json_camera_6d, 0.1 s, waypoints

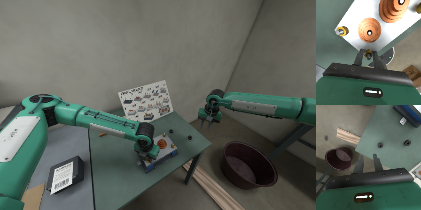R 282 134 634, 1 81 59, -95 -19 27, 29. L -51 282 548, 1 80 60, 92 24 -33, 30. Base. Camera 640, 0 -81 -59
{"right": {"position": [0.282, 0.134, 0.634], "rotation": [-0.325, 0.561, -0.761, -0.946, -0.188, 0.266], "gripper": 0.029}, "left": {"position": [-0.051, 0.282, 0.548], "rotation": [0.403, -0.551, 0.731, 0.915, 0.236, -0.326], "gripper": 0.030}, "base": [0.000, 0.000, 0.000]}

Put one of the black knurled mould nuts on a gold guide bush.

{"right": {"position": [0.282, 0.134, 0.635], "rotation": [-0.336, 0.561, -0.756, -0.942, -0.191, 0.277], "gripper": 0.029}, "left": {"position": [-0.051, 0.250, 0.525], "rotation": [0.401, -0.546, 0.736, 0.916, 0.240, -0.321], "gripper": 0.030}, "base": [0.000, 0.000, 0.000]}
